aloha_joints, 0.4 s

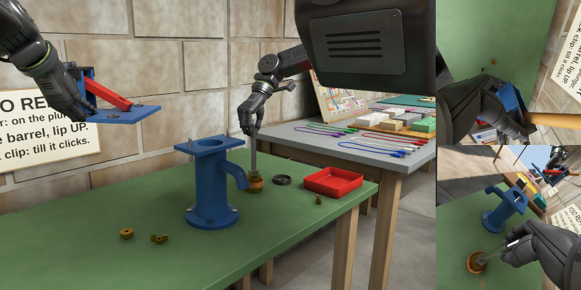R joints 77 36 -99 69 124 -59 -80, 549 -139 183, 0 -2 -100, -15 99 -2, 8, tips 11 29 104, 20 51 105, 5 48 104, -8 34 53, -18 33 48. L joints 99 88 -112 109 117 -36 144, 518 335 346, 75 -66 -7, 11 1 99, 81, tips 13 10 103, 19 -95 102, 4 -94 105, -9 -96 100, -24 -82 89. Torso joints 806. Base. Camera -193 462 414, 81 -52 -27, -55 -84 -2
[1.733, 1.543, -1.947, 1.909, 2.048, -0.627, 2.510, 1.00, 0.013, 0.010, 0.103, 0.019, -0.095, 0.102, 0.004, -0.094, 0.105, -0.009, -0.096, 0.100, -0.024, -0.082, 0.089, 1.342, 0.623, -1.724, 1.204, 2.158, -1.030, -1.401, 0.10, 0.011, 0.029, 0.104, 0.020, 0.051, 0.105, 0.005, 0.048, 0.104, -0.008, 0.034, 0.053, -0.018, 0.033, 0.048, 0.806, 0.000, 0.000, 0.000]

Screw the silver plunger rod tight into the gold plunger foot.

[1.743, 1.546, -1.937, 1.904, 2.076, -0.653, 2.512, 0.96, 0.016, -0.033, 0.103, 0.016, -0.048, 0.106, 0.004, -0.062, 0.105, -0.010, -0.074, 0.105, -0.024, -0.082, 0.089, 1.648, 0.714, -2.206, 1.622, 1.685, -0.341, -0.113, 0.00, 0.015, 0.046, 0.098, 0.018, 0.041, 0.102, 0.005, 0.042, 0.102, -0.008, 0.034, 0.050, -0.017, 0.033, 0.045, 0.801, 0.000, 0.000, 0.000]
